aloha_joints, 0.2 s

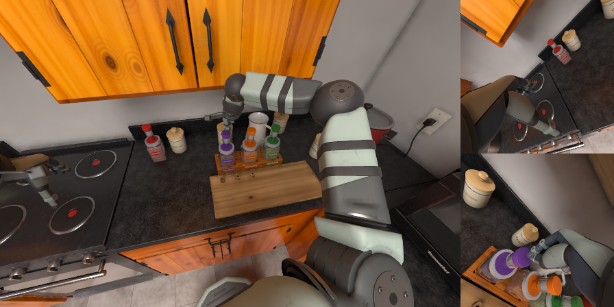R joints 124 33 58 84 66 5 -22, 617 -253 245, 0 0 -100, 94 -33 0, 0, tips 12 41 102, 18 39 104, 3 39 104, -8 36 46. L joints 170 35 31 119 48 -16 -18, 472 233 350, 0 0 -100, -100 0 0, 81, tips 13 10 103, 18 -89 104, 3 -89 105, -11 -90 102. Torso joints 825. Base. Camera 127 -32 668, 62 -30 -73, -43 -90 0
[2.965, 0.611, 0.533, 2.073, 0.832, -0.283, -0.322, 1.00, 0.013, 0.010, 0.103, 0.018, -0.089, 0.104, 0.003, -0.089, 0.105, -0.011, -0.090, 0.102, 2.164, 0.570, 1.005, 1.466, 1.144, 0.087, -0.381, 0.00, 0.012, 0.041, 0.102, 0.018, 0.039, 0.104, 0.003, 0.039, 0.104, -0.008, 0.036, 0.046, 0.825, 0.000, 0.000, 0.000]

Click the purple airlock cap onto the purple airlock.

[2.967, 0.612, 0.533, 2.076, 0.832, -0.282, -0.320, 1.00, 0.013, 0.010, 0.103, 0.018, -0.089, 0.104, 0.003, -0.089, 0.105, -0.011, -0.090, 0.102, 2.138, 0.552, 1.000, 1.470, 1.132, 0.109, -0.348, 0.00, 0.013, 0.045, 0.101, 0.018, 0.037, 0.104, 0.004, 0.037, 0.103, -0.009, 0.037, 0.045, 0.825, 0.000, 0.000, 0.000]
